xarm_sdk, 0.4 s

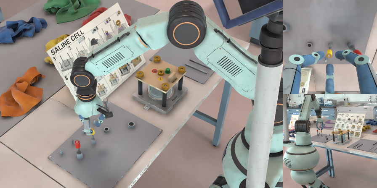R 469 297 106, 1 0 -100, 49 87 0, 28, tips 0 -22 146, 19 11 146, -19 11 146. Base. Camera -181 870 1100, 43 -57 -70, -80 -60 -1
arm.set_servo_cartesian([469.3, 297.4, 105.9, 179.8, 0.4, 150.5])
arm.set_gripper_position(168)
arm.move_thumb(0.0, -21.9, 145.9)
arm.move_index(19.1, 11.1, 146.1)
arm.move_middle(-19.3, 10.9, 146.2)
base.move(0.0, 0.0, 0.0)

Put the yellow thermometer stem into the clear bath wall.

arm.set_servo_cartesian([470.1, 296.6, 84.5, 179.9, 0.4, 150.5])
arm.set_gripper_position(114)
arm.move_thumb(0.0, -21.8, 146.9)
arm.move_index(18.6, 11.3, 146.9)
arm.move_middle(-19.0, 11.0, 147.1)
base.move(0.0, 0.1, 0.0)
